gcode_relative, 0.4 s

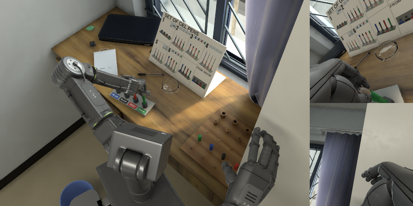R 234 -121 1640, 53 74 -42, 65 -3 76, 81, tips 13 -10 103, 18 89 104, 3 90 105, -11 90 102, -24 88 86. L 299 557 1012, 0 0 -100, -67 -74 -1, 7, tips 13 -29 105, 21 -49 106, 5 -49 105, -8 -34 52, -18 -33 47. Base. Camera 5 -276 2165, 22 53 -82, 87 -49 -8

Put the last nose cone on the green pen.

T1 G91 G1 X0.0 Y0.4 Z0.0
T2 G91 G1 X0.0 Y0.7 Z-0.1 A0.1 B0.1 C-44.0 S0.0
